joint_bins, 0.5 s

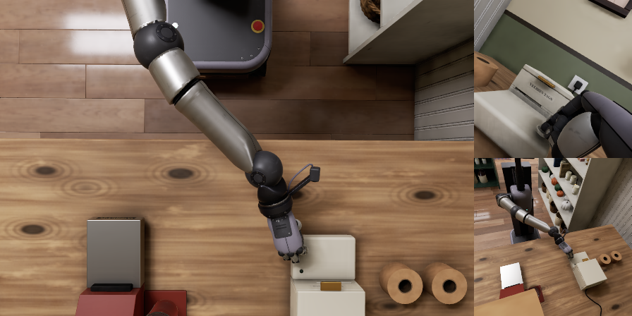R joints 110 -12 63 39 70 28 -100, 711 202 49, 48 39 -79, 84 5 54, 0, tips 18 37 67, 14 41 105, 5 37 62, -8 34 55. Torso joints 576. Camera 515 61 939, 2 1 -100, -1 100 1

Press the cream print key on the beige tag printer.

129 128 128 129 128 129 128 0 128 128 128 128 127 128 128 128 128 128 128 128 128
